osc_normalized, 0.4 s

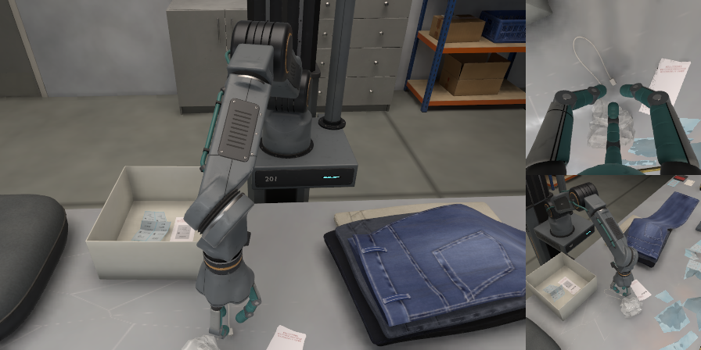R 654 -158 52, -1 0 -100, 77 64 -1, 24, tips 0 -20 146, 17 10 147, -18 10 147. Camera 1075 -115 664, -81 4 -58, 4 100 0

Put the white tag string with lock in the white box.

[-0.003, 0.003, 0.006, 0.000, 0.000, 0.000, 0.66, 0.000, 0.000, 0.000, 0.000, 0.000, 0.000, 0.000, 0.000, 0.000]
